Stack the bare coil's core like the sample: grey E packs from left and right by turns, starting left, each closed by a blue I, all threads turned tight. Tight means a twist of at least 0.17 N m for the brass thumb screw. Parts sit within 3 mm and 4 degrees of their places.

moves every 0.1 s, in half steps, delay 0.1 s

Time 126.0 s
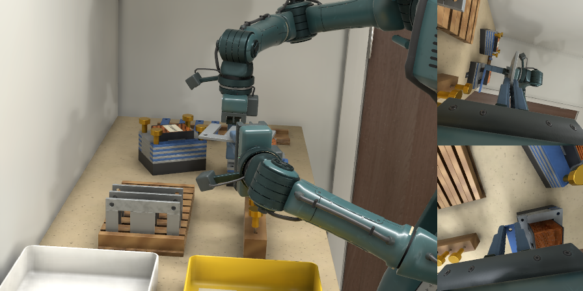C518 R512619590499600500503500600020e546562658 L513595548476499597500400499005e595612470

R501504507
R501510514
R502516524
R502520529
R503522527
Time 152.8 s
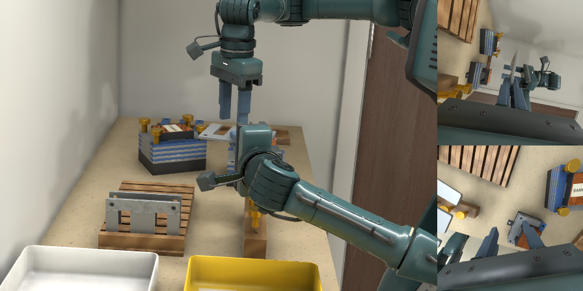C518 R512599584500600501441500581051e542553656 L513595548476499597500400499005e595613470

R502444386500436500500
R504452392500438500500
R503464401500444500500
R503486426498458499500e477484434
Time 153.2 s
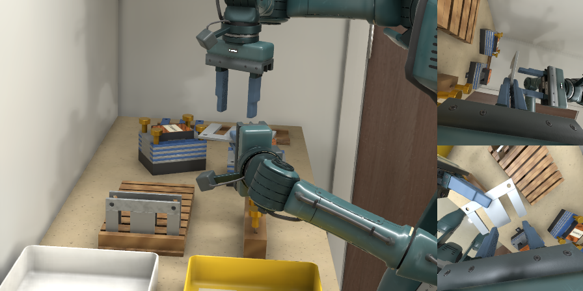C518 R513588561500600501411500545051e529549635 L513595548476499597500400499005e595613470

R503506451497472501500
R500516475499486502500
R500518491500496500500
R501512498
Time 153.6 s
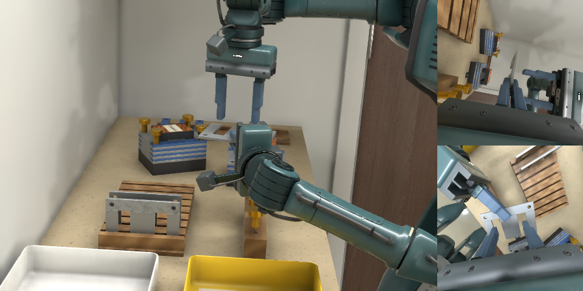C518 R513589551500600501404500529051e525547624 L513595548476499597500400499005e595613470

R500506500
hold
hold
R500506500
R500512500500498500500
